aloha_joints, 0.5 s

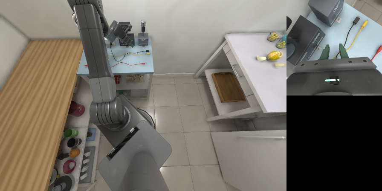R joints 38 62 75 -45 35 92, 498 -518 74, -3 -48 -87, -100 8 -1, 32. Torso joints 484. Base. Camera -128 -43 720, 27 -27 -93, -71 -70 0
[0.667, 1.074, 1.302, -0.777, 0.606, 1.603, 0.29, 0.484, 0.000, 0.000, 0.000]

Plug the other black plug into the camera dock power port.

[0.766, 1.135, 1.154, -0.681, 0.807, 1.731, 0.29, 0.484, 0.000, 0.000, 0.000]
